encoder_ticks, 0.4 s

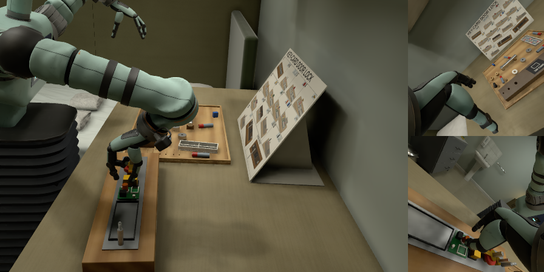R joints 103 90 -110 72 -113 144 -43, 409 -520 913, -4 2 -100, -96 29 4, 10, tips 13 23 104, 12 55 106, 6 36 62. L joints 138 78 -82 139 126 -101 123, 384 131 1084, 0 0 -100, -100 0 0, 81, tips 13 10 103, 18 -89 104, 3 -90 105. Torso joints 168. Base. Camera 474 -1218 1327, 13 90 -41, 99 -12 5
3220,3068,802,2863,758,3682,1558,10,13,23,104,12,55,106,6,36,62,3615,2935,1119,3634,3484,896,3450,81,13,10,103,18,-89,104,3,-90,105,168,0,0,2048

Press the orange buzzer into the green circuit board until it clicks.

3220,3068,804,2867,759,3681,1563,3,13,27,104,13,48,105,6,37,62,3615,2935,1119,3634,3484,896,3450,81,13,10,103,18,-89,104,3,-90,105,168,0,0,2048
